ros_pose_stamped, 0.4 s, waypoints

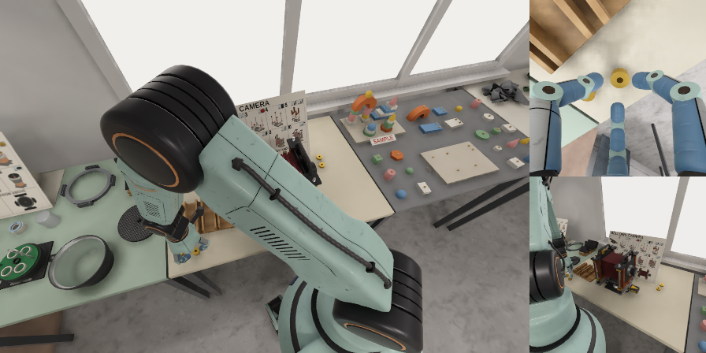R 328 292 43, 0 1 -100, -99 -12 0, 38, tips 0 -27 147, 24 13 146, -23 13 147. Base. Camera 33 177 771, 50 -26 -83, -46 -89 0
pose: {position: {x: 0.3285, y: 0.2918, z: 0.0428}, orientation: {x: -0.750, y: 0.662, z: 0.002, w: 0.002}}
gripper: {position: 0.0378}
thumb: {thumb_x: 0.0000, thumb_y: -0.0269, thumb_z: 0.1466}
index: {index_x: 0.0235, index_y: 0.0132, index_z: 0.1463}
middle: {middle_x: -0.0234, middle_y: 0.0133, middle_z: 0.1467}
base: {forward: 0.0000, left: 0.0000, turn_left: 0.000}

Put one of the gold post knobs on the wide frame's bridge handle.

pose: {position: {x: 0.3261, y: 0.2898, z: 0.0138}, orientation: {x: -0.750, y: 0.662, z: 0.002, w: 0.003}}
gripper: {position: 0.0379}
index: {index_x: 0.0236, index_y: 0.0132, index_z: 0.1463}
middle: {middle_x: -0.0231, middle_y: 0.0131, middle_z: 0.1466}
base: {forward: 0.0002, left: -0.0001, turn_left: 0.000}
